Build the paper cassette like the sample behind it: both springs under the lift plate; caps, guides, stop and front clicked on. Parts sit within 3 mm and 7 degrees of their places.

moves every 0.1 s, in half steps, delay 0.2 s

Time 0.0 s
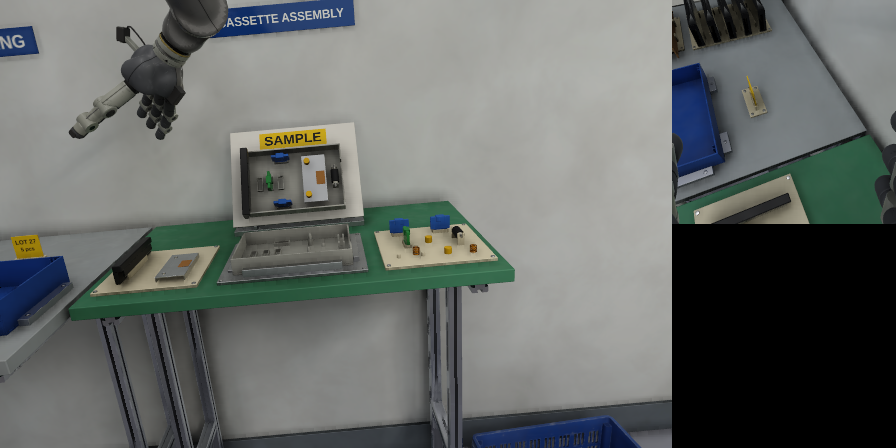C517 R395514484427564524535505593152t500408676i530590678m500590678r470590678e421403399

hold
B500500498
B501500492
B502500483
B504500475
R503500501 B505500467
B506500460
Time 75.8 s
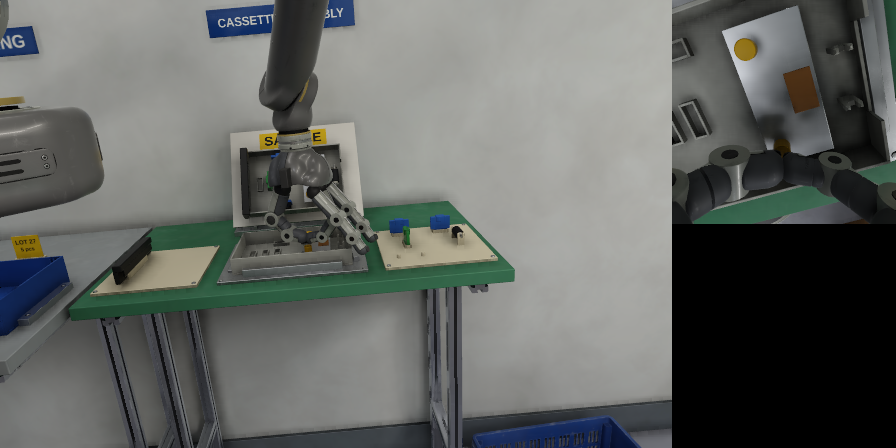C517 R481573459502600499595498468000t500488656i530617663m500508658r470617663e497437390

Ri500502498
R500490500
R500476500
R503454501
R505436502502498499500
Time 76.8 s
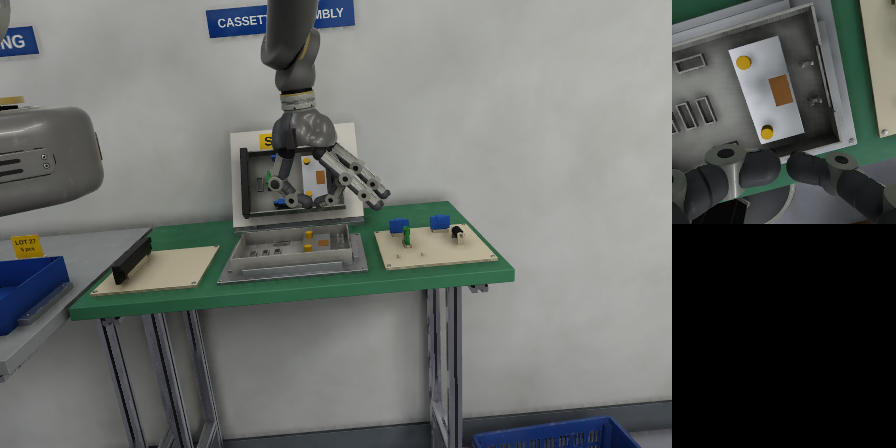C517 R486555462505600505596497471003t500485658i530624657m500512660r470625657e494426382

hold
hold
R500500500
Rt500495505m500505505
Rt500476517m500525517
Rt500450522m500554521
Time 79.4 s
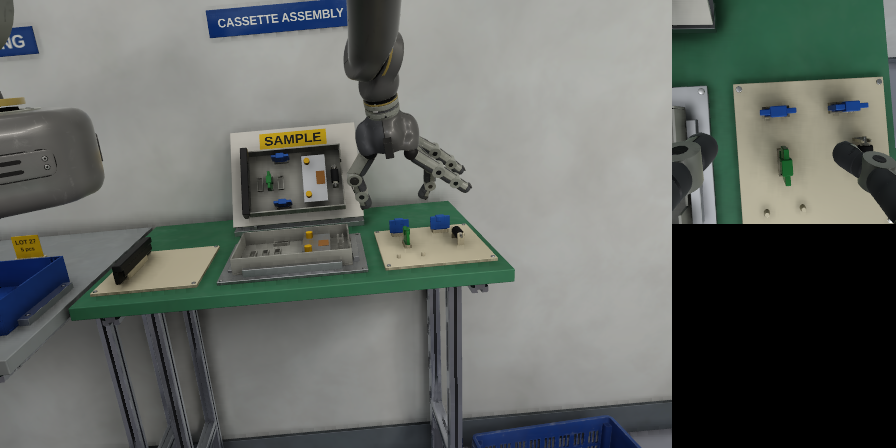C517 R527558477514592536599488492088t500437676i530624657m500548678r470625657e505444368

R564520524520488495500t500510500m500495500
R558524522520488495500t500510500m500496500
R542522517516490496500t500511500
R528518511512494496500t500512500
R514508506507496496500t500503500m500498500
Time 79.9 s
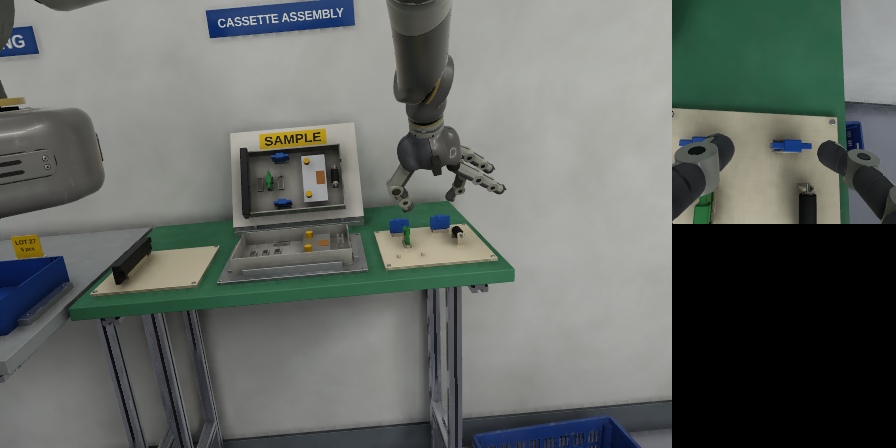C517 R544564484513584552599484501063t500450676i530624657m500537678r470625657e509463362

R504502503t500509498i500497503m500484496r500498502
R500500500t500505500i500501500m500500499r500500499
Rt500509499i500498502m500491498r500499501
Rt500502501i500501499m500508502r500501499
R500514500r500504497
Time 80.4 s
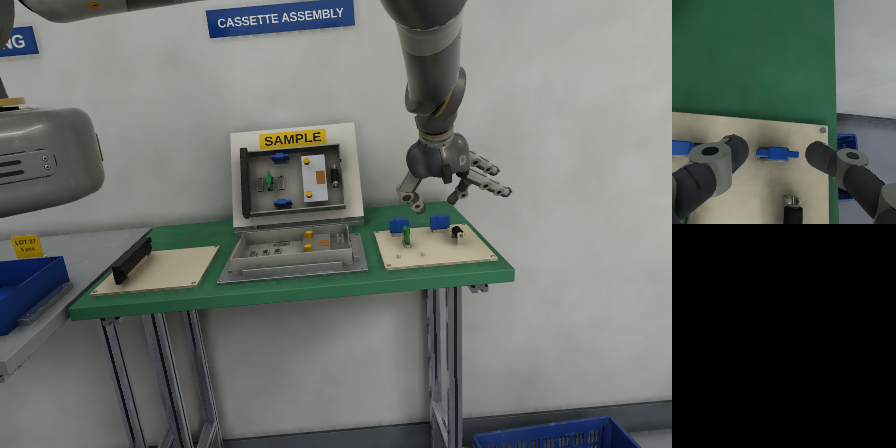C517 R547565485513582556598482503045t500461675i530624658m500529677r470623659e510469360

R500534500r500502498
R500542500i500501499
R500536500
R498522501m500501500
R500508500500502500500
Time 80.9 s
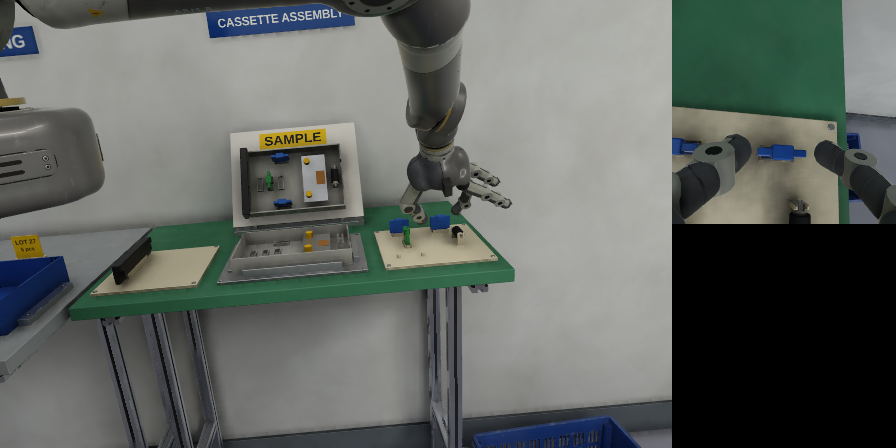C517 R547572485513582556598483503049t500462676i530624657m500535678r470624657e510473361

hold
Rt500502500m500498500
Rt500511500m500489500
Rt500506498i500499501m500492498r500499501
Rt500502500i500501500m500499500r500500499
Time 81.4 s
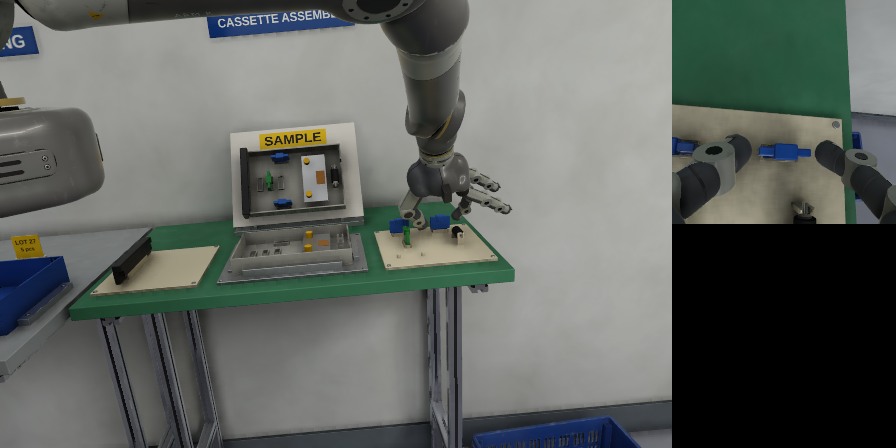C517 R547574485513582556598483503048t500463676i530625657m500534678r470624657e510474362

Rt500506498i500499501m500492498r500499500
Rt500518495i500495505m500473491r500495504
Rt500530489i500492507m500457480r500495504
Rt500533486i500492507m500453476r500493506
Rt500533486i500491507r500492506
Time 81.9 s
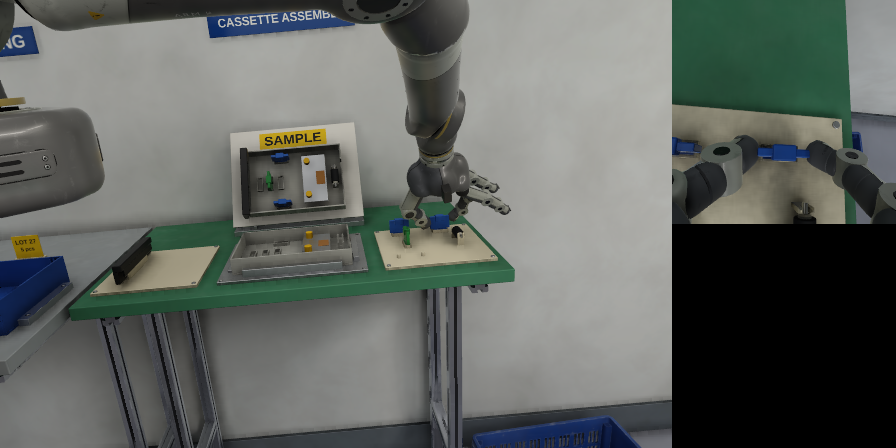C517 R547574485513582556598483503035t500469676i530621660m500527677r470621659e510474362

Ri500492506r500492506
Ri500494504r500492505
Rr500492505
Rr500492505
Ri500502499r500492505
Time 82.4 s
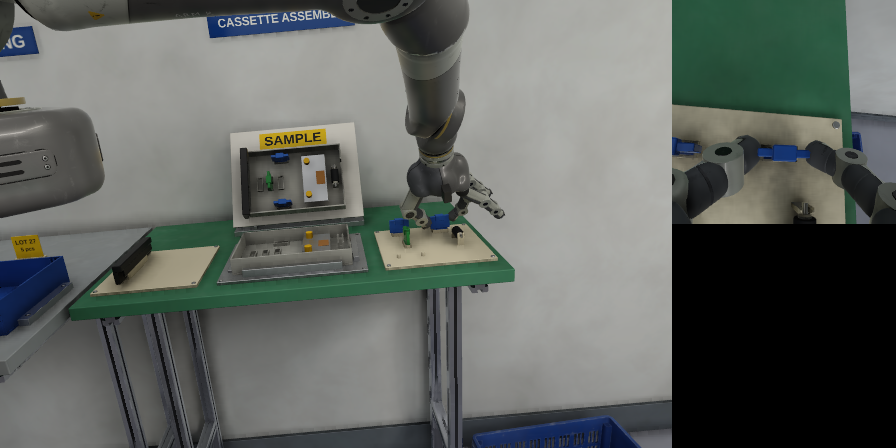C517 R547574485513582556598483503033t500470675i530607671m500526677r470610667e510474362

R500488500r500492504e501502493
R497470499r500492504
R474456497r500493504
R443450498
R415460496
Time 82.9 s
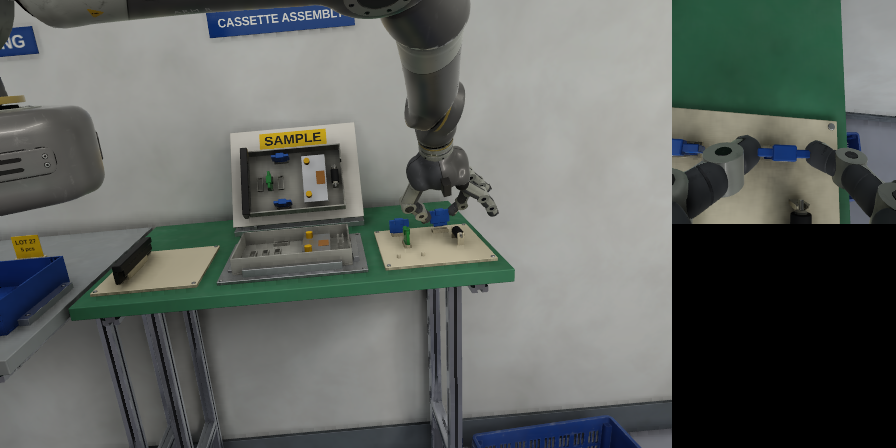C517 R547571485513582556598483503033t500470675i530607671m500526677r470600673e510473361

R399476495e492438497
R392490494e493458499
R390496495e496478497
R390500495e500498496
R390502495e503512496
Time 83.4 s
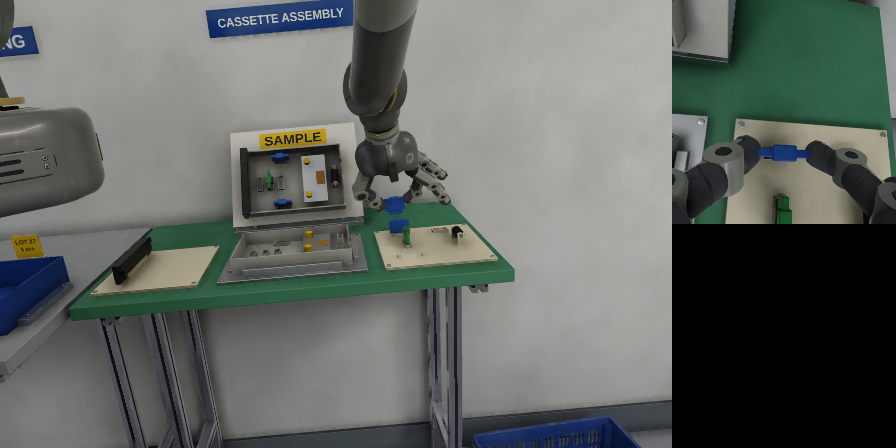C517 R524562484514582556598482502033t500470675i530608670m500526677r470595676e508457360

R392502494e504518503
R392500494e504522507
R390502495e504526516
R392504494e503530523
R394510495e503532532
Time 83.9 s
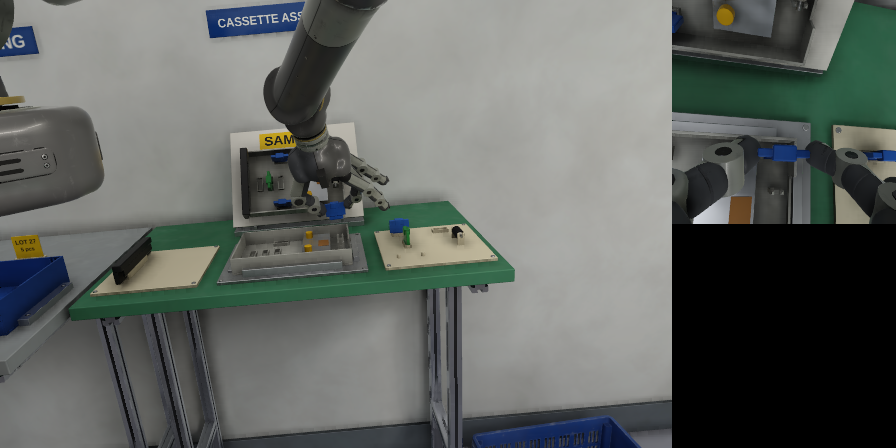C517 R490562482513582556598482502033t500470675i530608670m500526677r470595676e509460360

R398520493e502540539
R422528497
R454534498
R481526498
R495512498
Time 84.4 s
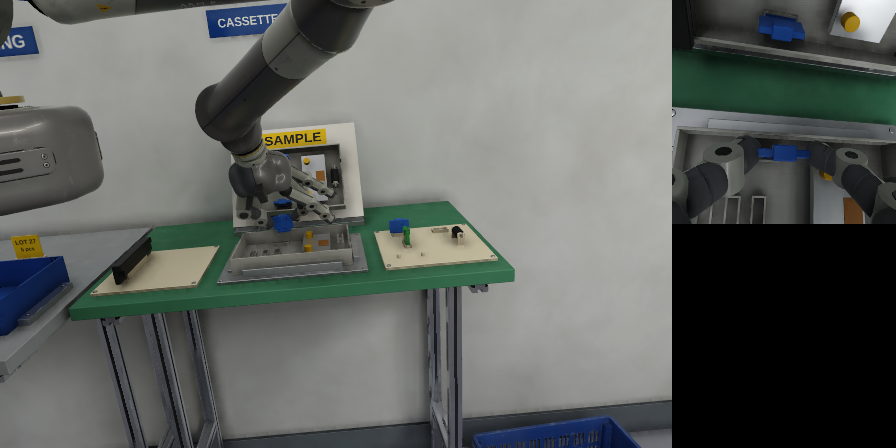C517 R465567481513582556598482502033t500470675i530608670m500526677r470595676e509470368

hold
hold
R502506499
R503512501
R502516499
R500514500
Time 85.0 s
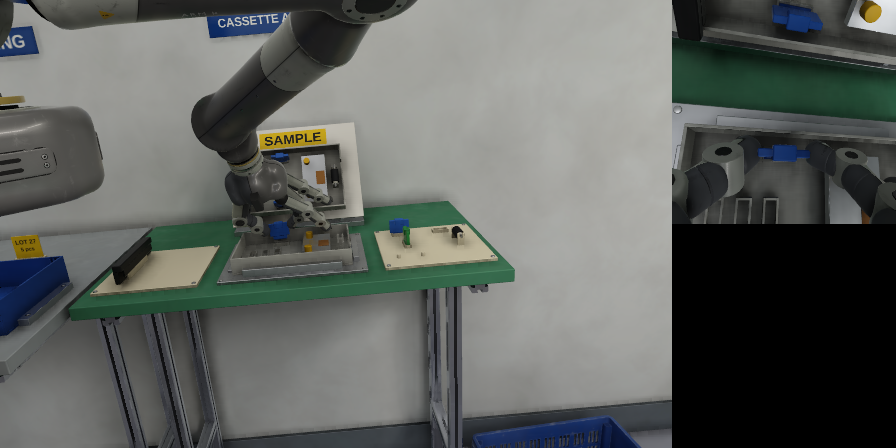C517 R464570481513582556598482502033t500470675i530608670m500526677r470595676e509474370

R500508500
hold
hold
R500508500e502512495
R500514500e500522496
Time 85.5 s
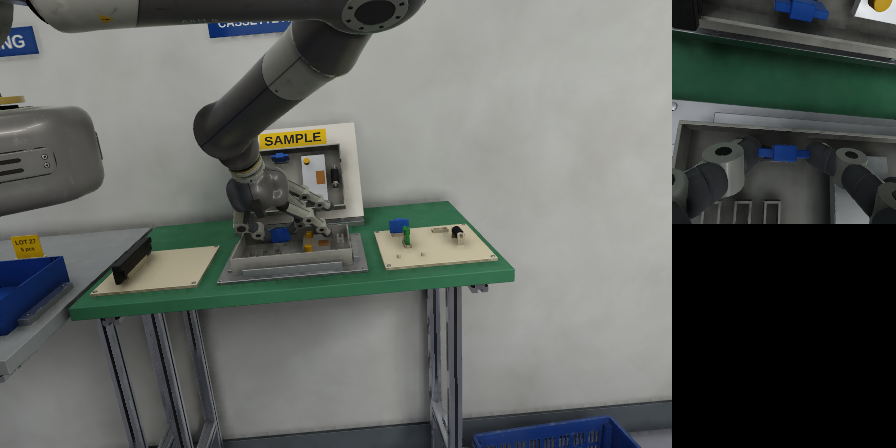C517 R464573481513582556598483503033t500470675i530608670m500527677r470595676e509476370

R502518499e501516497
R502524499
hold
hold
R502506499
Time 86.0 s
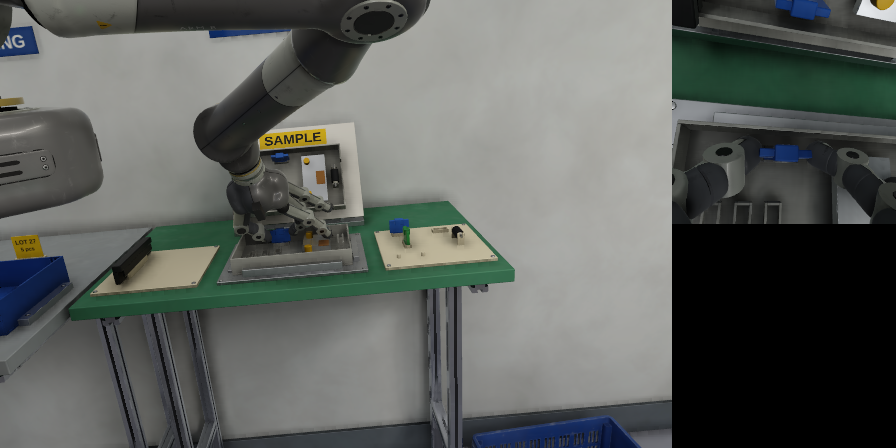C517 R464574481513581557598482503033t500471674i530608670m500527677r470596676e509478370

R502494499t500523492m500462484
R502494499t500508498m500486496
Rt500499500m500501500r500501500
Rt500498500m500502500r500501500
Rt500498499m500503499
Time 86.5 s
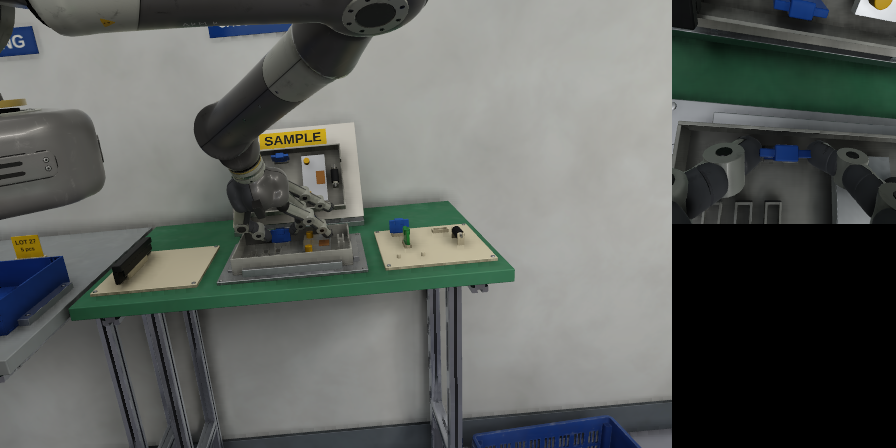C517 R464573481513582556599483502034t500471675i530608670m500528678r470596676e509476370

Rt500498499r500499500
hold
Rt500499500
Rt500499501i500506496m500501501r500511494
Rt500498501i500511492r500517491
Rt500498501i500512491m500501501r500517490
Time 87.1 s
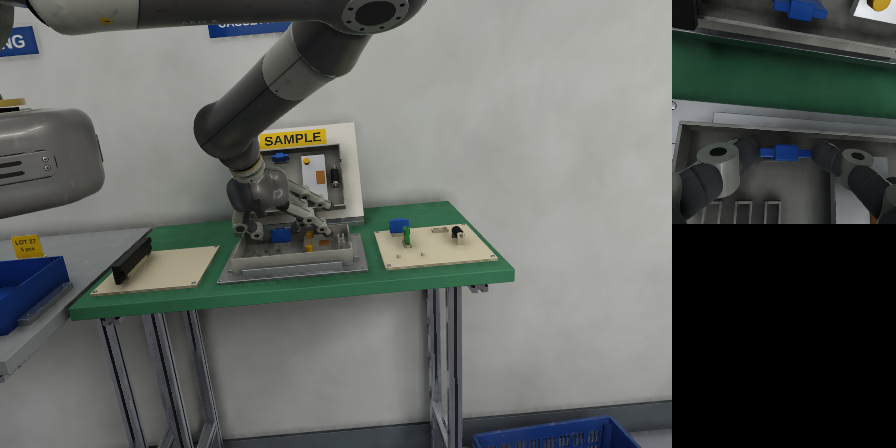C517 R464573481513582556598483503041t500467674i530608670m500532677r470596676e509476370

Rt500498501i500511491m500501500r500516489
Ri500506495r500511491
R500496500i500505496r500510492
R500478500r500506494e503488496
R507460501t500498500m500502500
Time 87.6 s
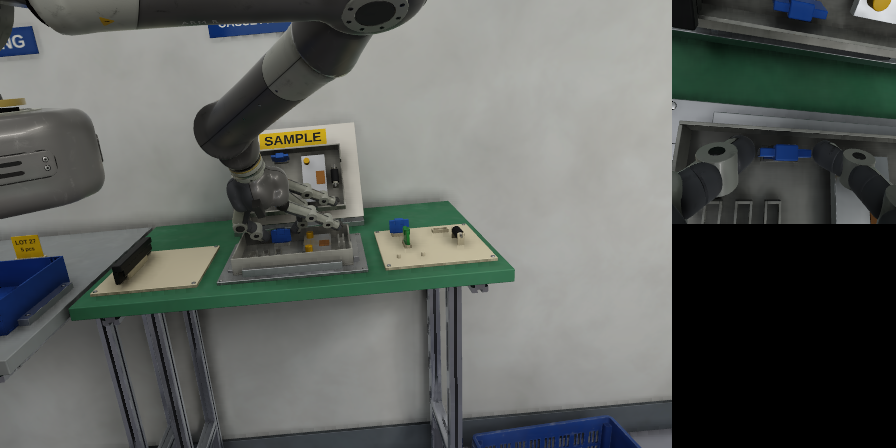C517 R464573481513582556598483503045t500465676i530622659m500533678r470619662e509476370

R537452502494502501500i500503498r500502498
R568452506489502501500t500498500e493414495
R592468509487500502500i500502498e491424491
R606488509486500503500e491442496
R612496508483502502500e491456505
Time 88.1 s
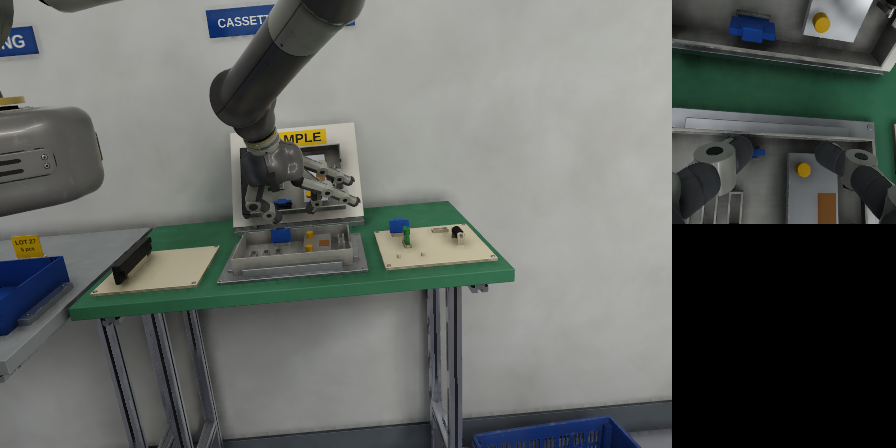C517 R475562482513585552599483503049t500463676i530624657m500535678r470625657e509463369

R610498509483502502500e493472513
R608498510485502501500e495486516
R608500510484502499500e498502519
R607502508484502499500e501516520
R600504507485502501500e501522529
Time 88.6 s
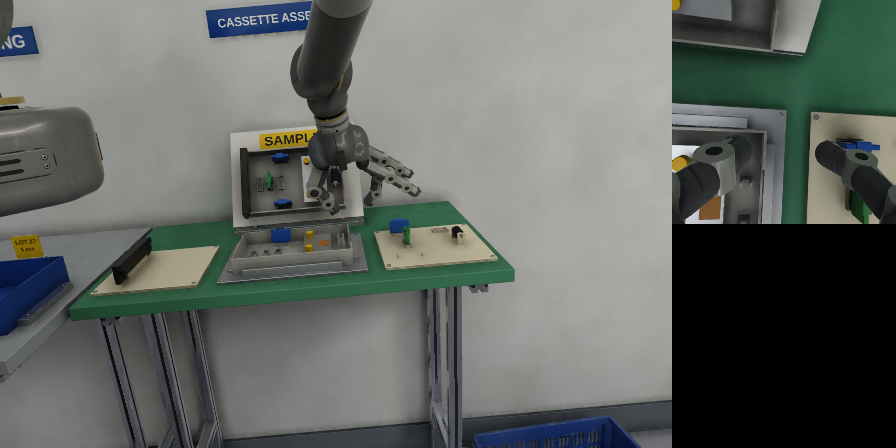C517 R505562484512592538599485503049t500463676i530625657m500535678r470625657e507453370

R574514505488500499500e501524524
R545520504493500499500
R519516502
hold
R499500498
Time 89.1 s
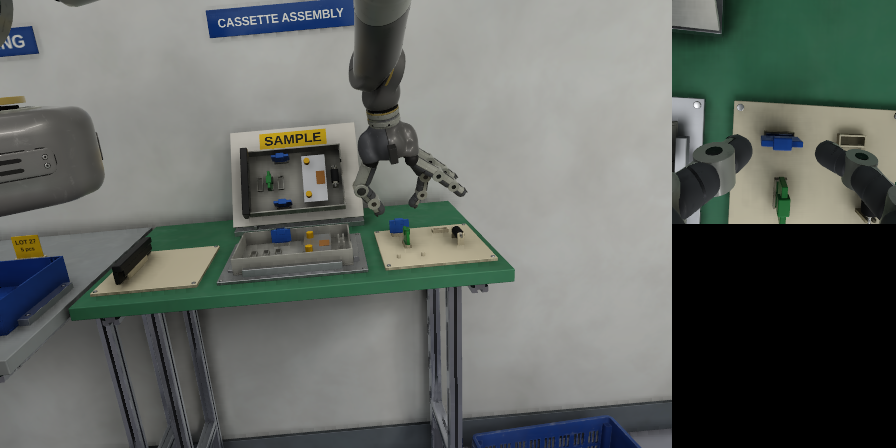C517 R526565486511595528599487504049t500463676i530625657m500535678r470625657e507459376

hold
R500504500
R500520500
R500536500500502500500
R500538500
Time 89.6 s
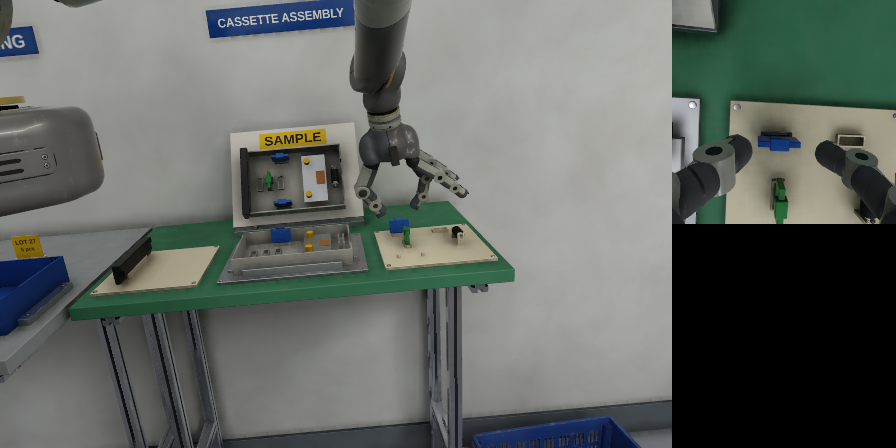C517 R526566485512595528599486504049t500463676i530625657m500535678r470625657e507459376

R500530500
R499518498
hold
hold
Rt500504500m500496500
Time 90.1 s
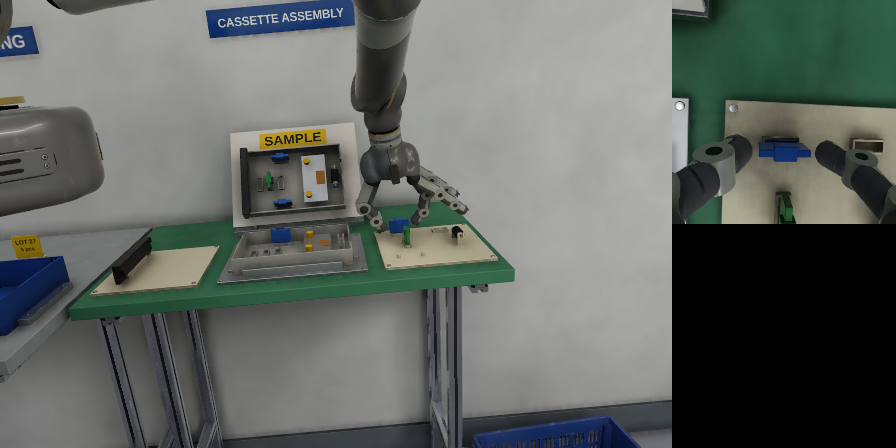C517 R526574485512595528599487503049t500463676i530625657m500535678r470625657e508464378

Rt500511500m500488500
Rt500508498i500497502m500488497r500498502
Rt500502500i500499500m500498500r500500501
Rt500507498i500499501m500489497r500499501
Rt500520494i500496503m500471490r500495505
Rt500531488i500494505m500455478r500492507
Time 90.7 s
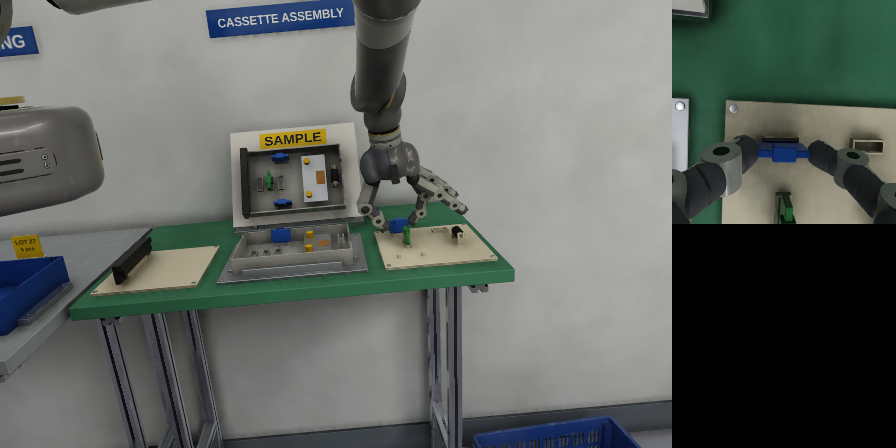C517 R526574485512595528599486503037t500468675i530623658m500528677r470624657e508464378

Rt500532486i500492506m500454476r500491507
Rt500533486i500492506m500454476r500491507
Ri500492506r500493505
Rt500532487i500492505r500493504
Ri500492505r500496503
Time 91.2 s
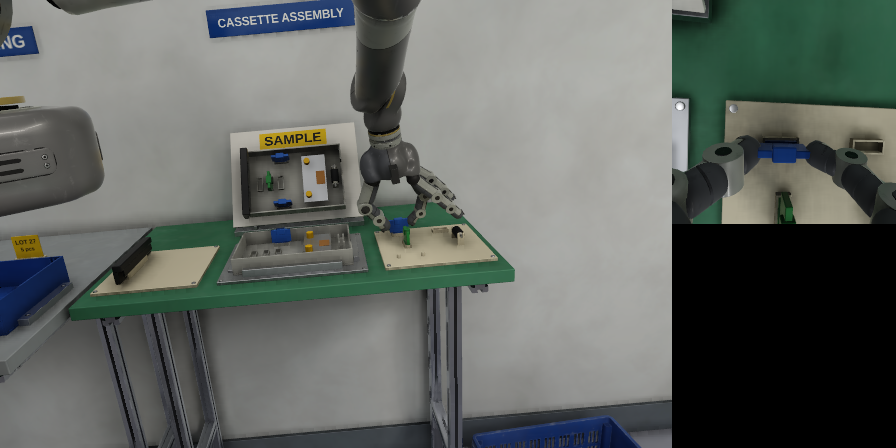C517 R526574485512595528599486503033t500470675i530616664m500527677r470614666e508464378

Ri500492505r500494503
R500498500i500492504r500494504
R500484500i500492504r500497502
R495466498i500493504r500496502
R473454487r500499500e497460481
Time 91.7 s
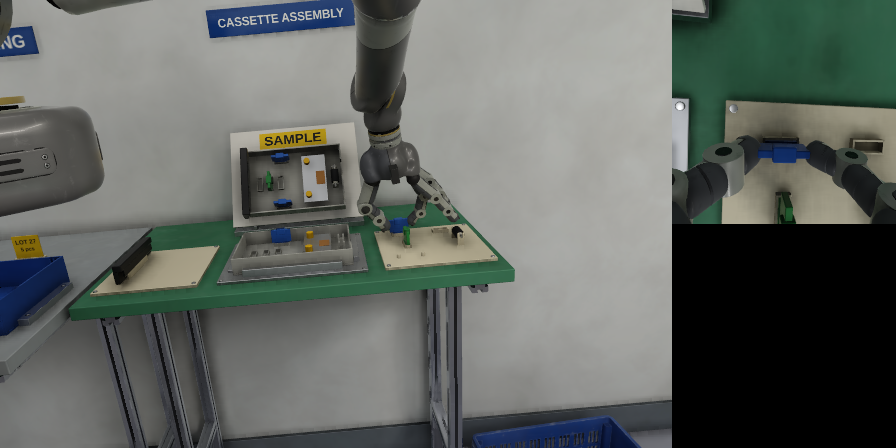C517 R526574485512595528599486503033t500470675i530604671m500527677r470605672e508464378

R447454471i500495503e496452475
R426470459r500498501e494450471
R409488454r500496502e494456474
R406500451e492460479
R405502450e491466487
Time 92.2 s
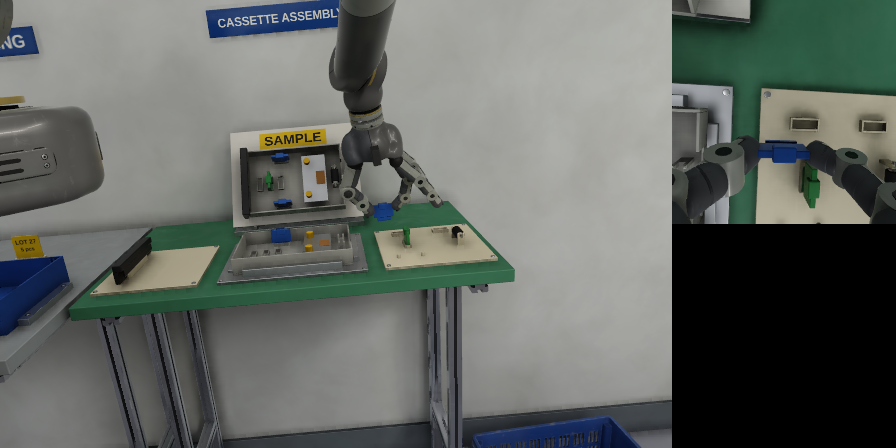C517 R515563480513595528599486503033t500470675i530596676m500527677r470602673e507453372

R405500450498500501500r500497501e492470488
R406500451e492472493
R406500451e492476497
R406502451r500498501e494482501
R408508452e496492506
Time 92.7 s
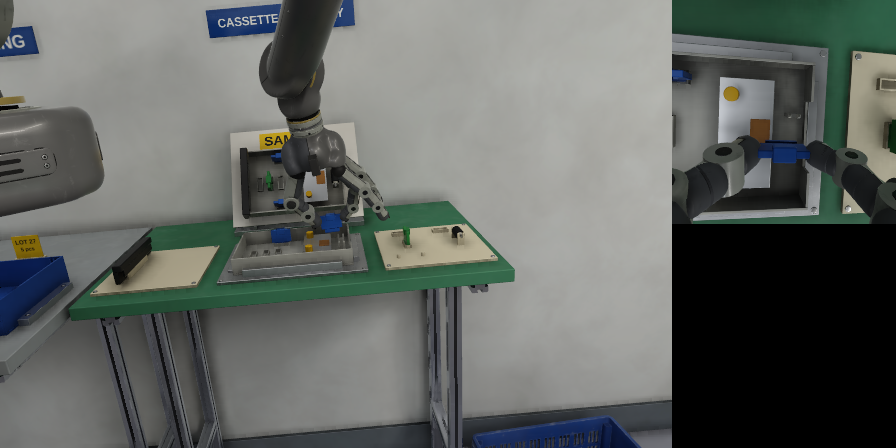C517 R489563466513595528599486503033t500470675i530595676m500527677r470597676e504443368

R417516457e500504513
R443526471e505520515
R470532486e509530513
R490522494
hold
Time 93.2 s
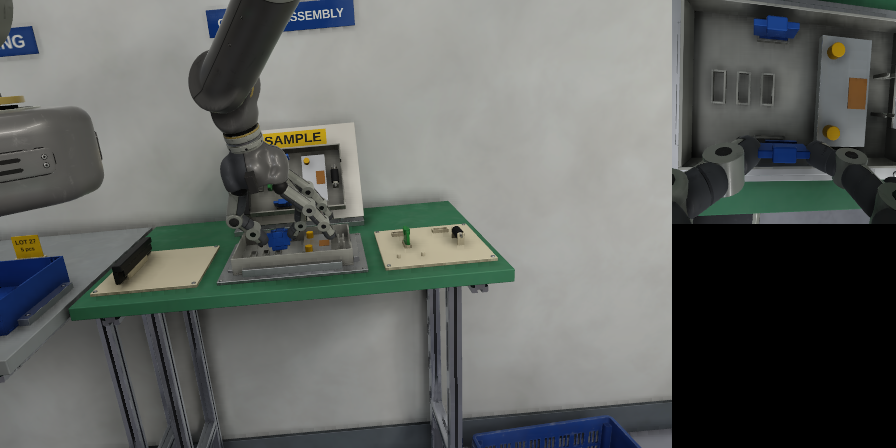C517 R466566455513595528599486503033t500471675i530595676m500527677r470595676e504443370

R500500500
hold
R501502502
R501506502
R500512500
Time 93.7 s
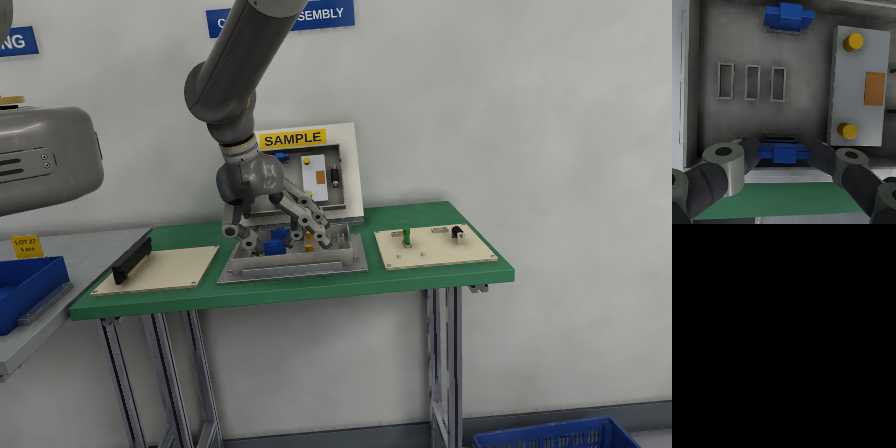C517 R465569454512595528599486503033t500470675i530595676m500527677r470595676e505445371

R500516500
R500514500
R500508500
hold
R500502500500502500500
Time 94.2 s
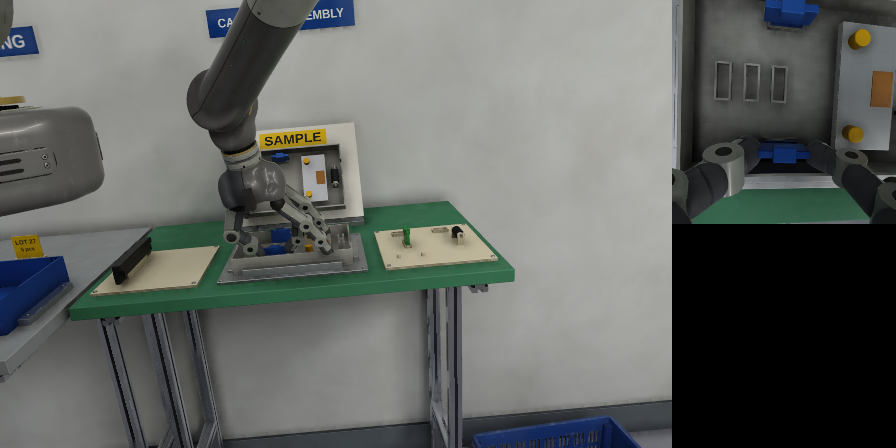C517 R465573454512595528599486503033t500471675i530595676m500527677r470595676e505448372

hold
hold
R500508500
R500514500
R500520500
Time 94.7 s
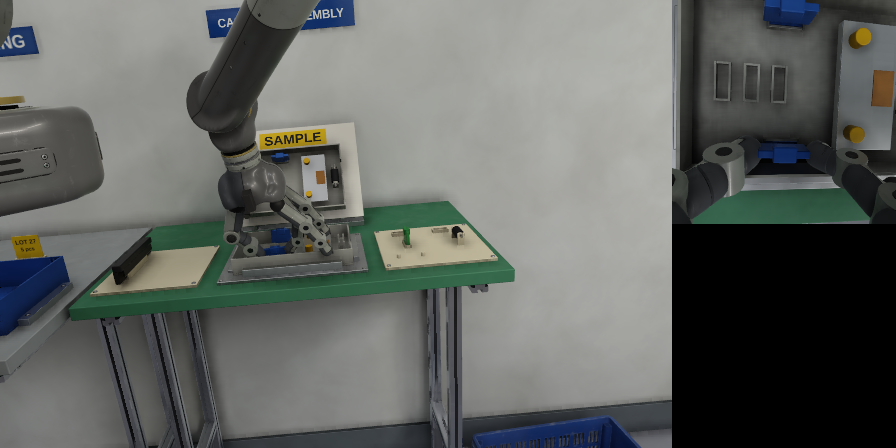C517 R465573454512595528599486502033t500471675i530595676m500527677r470595676e505448372

R500524500e507526501
hold
hold
R503506501
R503494501t500522492m500462484
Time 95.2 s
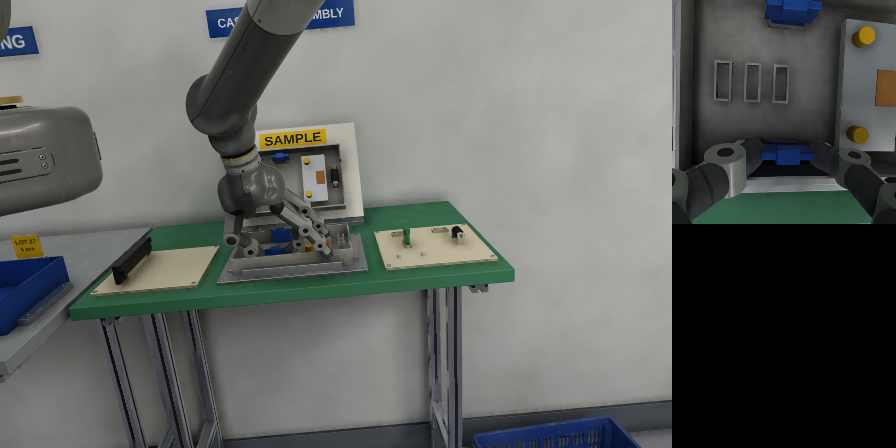C517 R465574454512595528599486502033t500473674i530595676m500529677r470595676e506450372

R501494502t500508498m500486497
Rt500500499m500501500
R500498500t500499500m500502500
Rt500498499m500503499
hold
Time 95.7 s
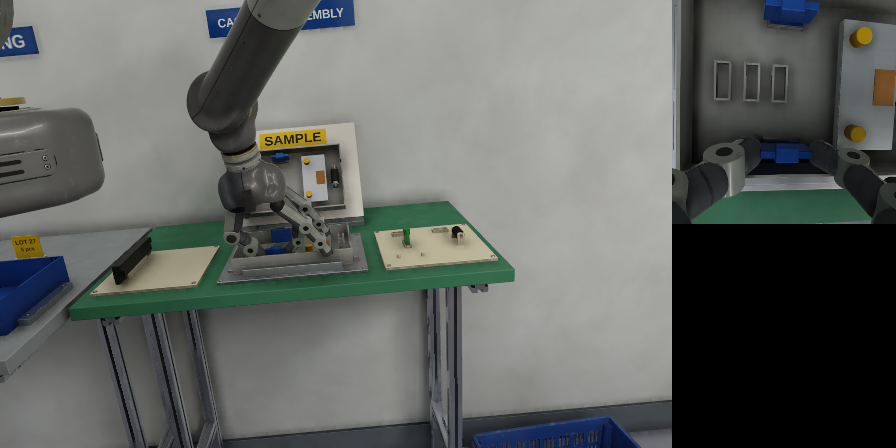C517 R465573454512595528599486502035t500471675i530595676m500529678r470595676e505448373

hold
hold
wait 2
R502480499
R504460500502502499500t500497500i500505497m500502500r500505497e491466487
R520452503504514500500t500495502i500516491m500503501r500517491e488464481
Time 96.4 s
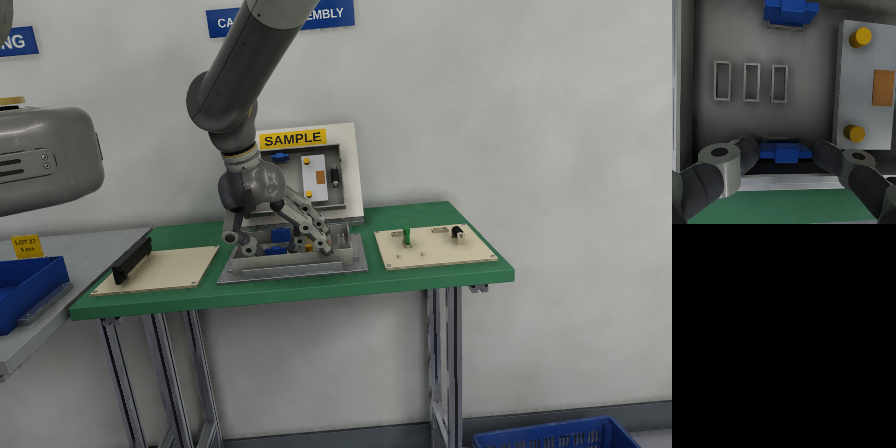C517 R465572454512595528599486502040t500469674i530595676m500532677r470595676e505448373

R536456509506526499500t500495502i500517491r500523486e490468480
R547472512508532498500i500516490e494482488
R547488514508534498500t500498501i500514490r500513490e499496494
R547496512508534498500i500512490r500509493e501508502
R547500512507534496500t500499500i500509493e502506508
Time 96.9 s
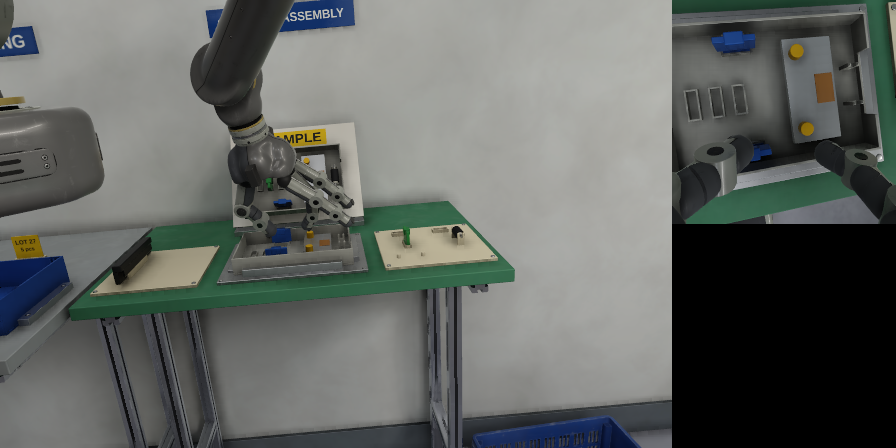C517 R474562457519594530597486482048t500464675i530613666m500535678r470616664e503440368

R547500512508536494500t500499500i500505496r500503497e502506513
R545500513508536494500i500503498r500501499e503510514
R546500515508534494500r500501499e501506520
R547502514506534495500r500504496e498502523
R547502514506534495500e497504526
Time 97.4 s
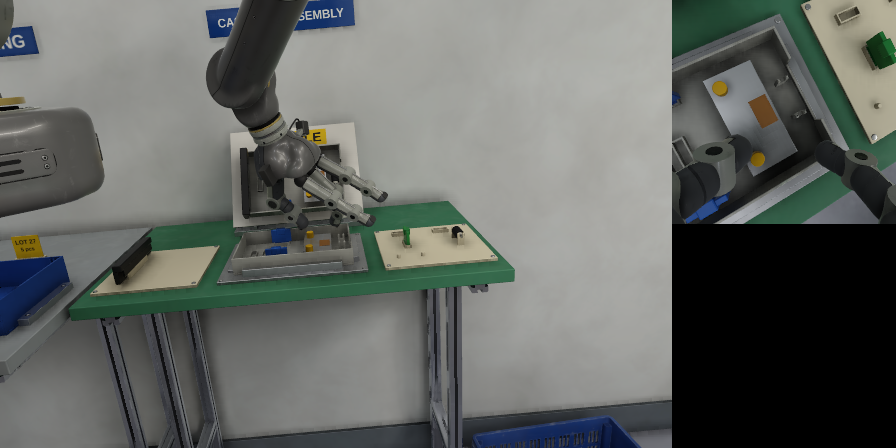C517 R487562460532590527585485449049t500463676i530625657m500535678r470622660e503441370

R546500515505534493500r500503497e496502531
R546500515505534493500r500504496e495504534
R546500515505534493500r500504496e492504538
R547500514504534491500e491502540
R547500514504534489500r500503497e492506542
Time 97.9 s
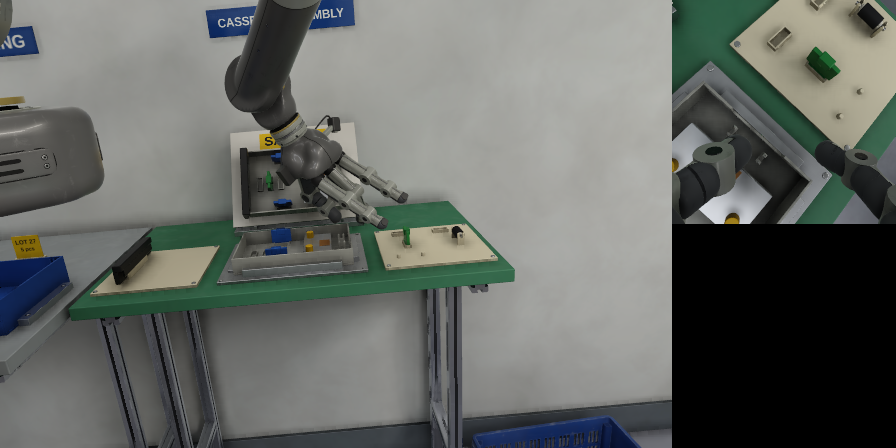C517 R499562463544587521565485426049t500463676i530625657m500535678r470622659e503443377

R546500515503534492500e490508543
R546502515503536492500e489508544
R548500516502534490500r500503497e488510547
R548502516502534490500e488514547
R546506515502534490500e485516550
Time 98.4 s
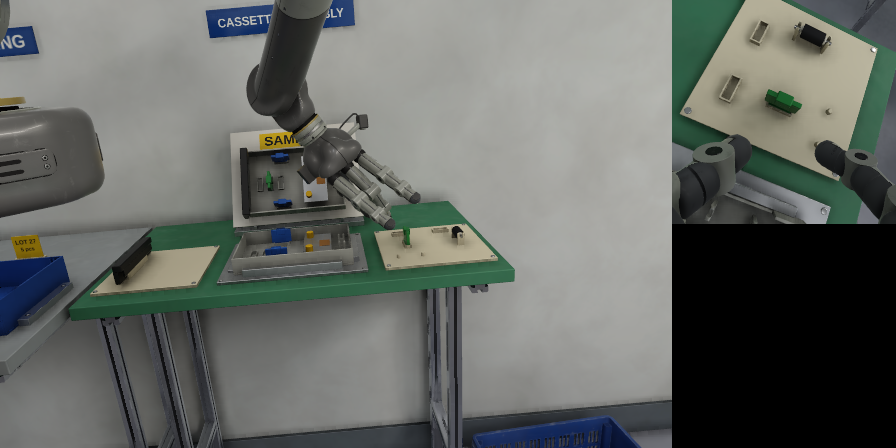C517 R512562467555583507536484408049t500463676i530625657m500535678r470621660e500444388

R543510514500532491500e486522547
R533514512499524494500r500503497
R522518509500516496500
R512512501
R503502501r500503497
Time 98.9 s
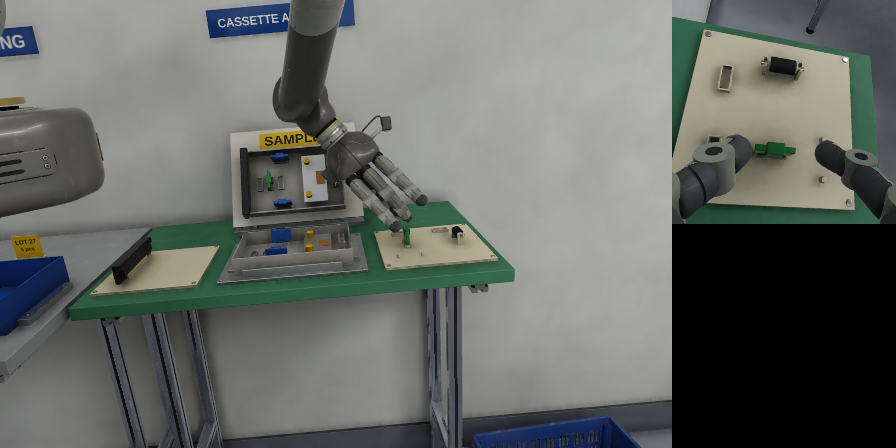C517 R525565471561578489504483402049t500463676i530625657m500535678r470620661e497449401

hold
Rr500503497
R500504500r500503497
R500520500r500506494
R500536500500502500500
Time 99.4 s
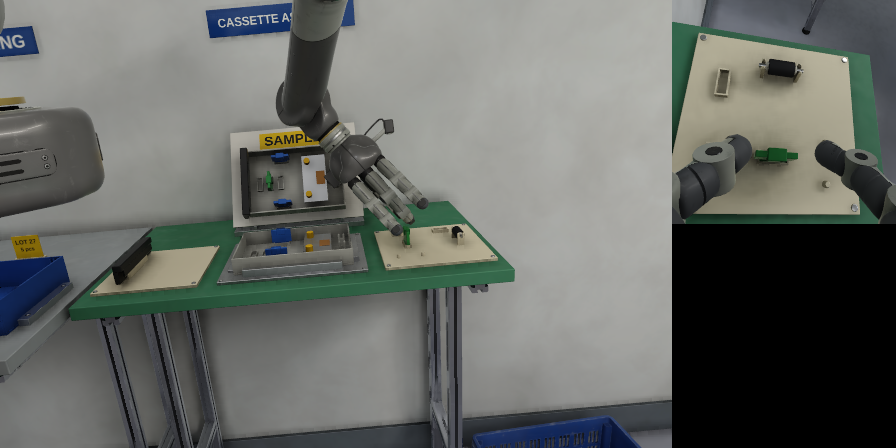C517 R526566471562578488503483402049t500463676i530625657m500535678r470618663e497451402

R500540500
R500532500e504530507
R500516500
hold
hold
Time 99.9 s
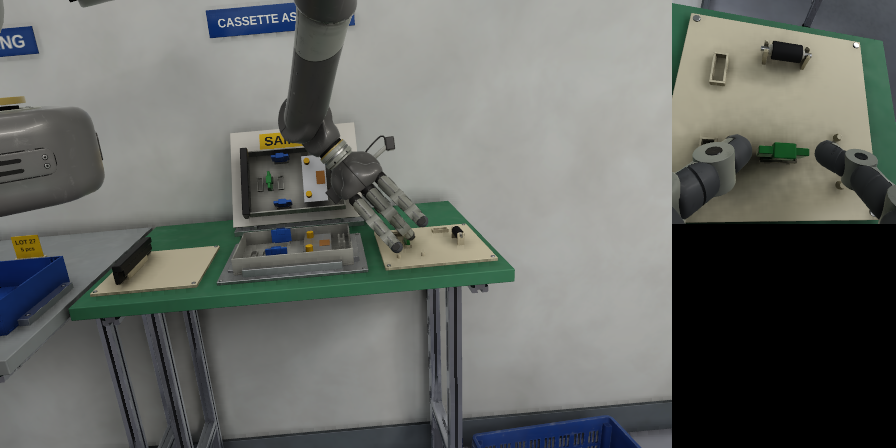C517 R526574471561578487502482402049t500463676i530625657m500535678r470619662e497457405

Rt500504500m500496500
R500500500t500512500m500489500
Rt500508498i500498501m500488497r500505496
Rt500502500i500499500m500498500r500506495
Rt500508498i500499501m500487496r500504496
Rt500521493i500495504m500469488r500499501
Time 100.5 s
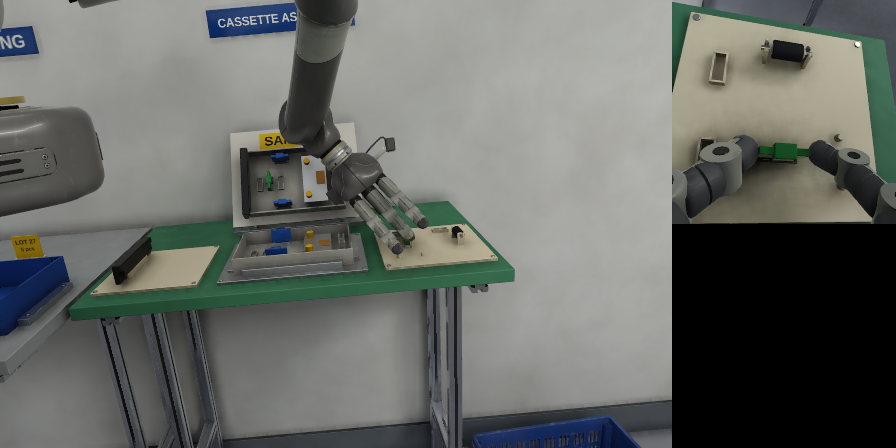C517 R526574471561578488502483402037t500469676i530624657m500529678r470619662e497458405

Rt500532487i500492506m500454477r500494505
Rt500532486i500492506m500454476r500492506
Rt500533486i500492506m500454476r500492506
Ri500492505r500492506
Rt500532487i500492505r500492505
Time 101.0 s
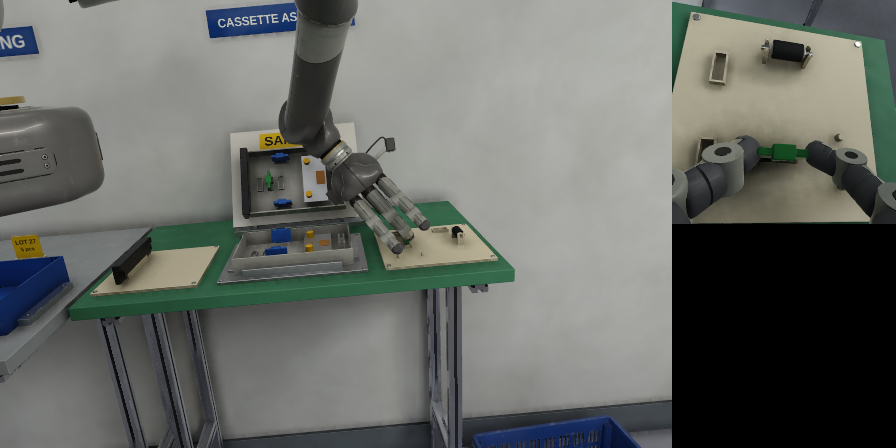C517 R526574471561578488502483402033t500470675i530616663m500526677r470618663e497458405

Ri500492505r500492505
Ri500492505r500492505
R500496500i500492504r500492505
R500484500i500492504r500492504
R493468499i500493504r500496502
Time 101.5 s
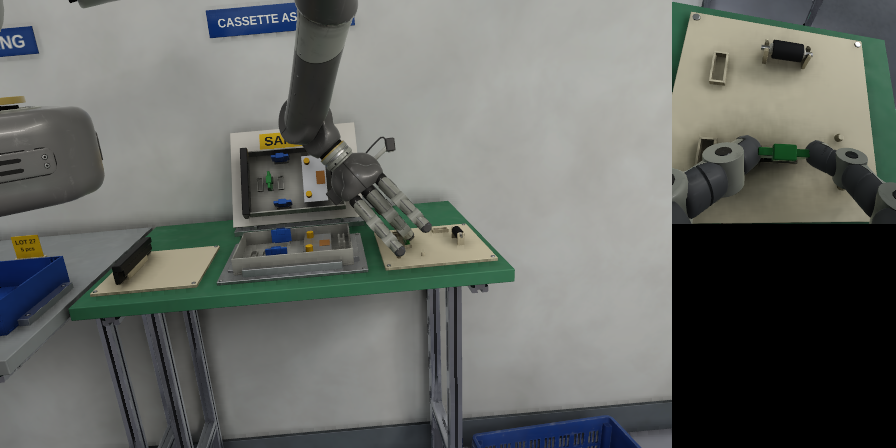C517 R526574471561578488502483402033t500470675i530605671m500527677r470606671e497458405

R465458498r500497501
R434458498i500496502r500497501e483460511
R410470499e476466523
R397486496r500497501e472472532
R394494495e467480541
